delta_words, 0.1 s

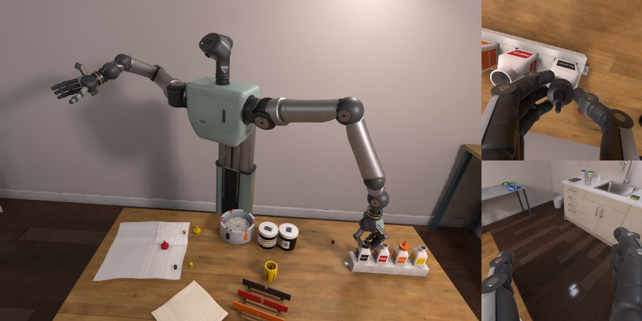R -740 398 1217, -62 34 -71, -76 -3 65, 126, tips 0 -75 145, 23 74 147, 0 74 147, -23 74 147. L 570 867 888, 7 100 2, -99 7 -11, 30, tips 0 23 145, 23 -18 146, 0 -25 147, -23 -18 146. Base. Camera 1007, 2 49 87, 100 -5 0

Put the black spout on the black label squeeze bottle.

R right 0 tipaway 0 L down 1 tipaway 0 close 14t500499500i500500500m500503499r500500500 B500500500
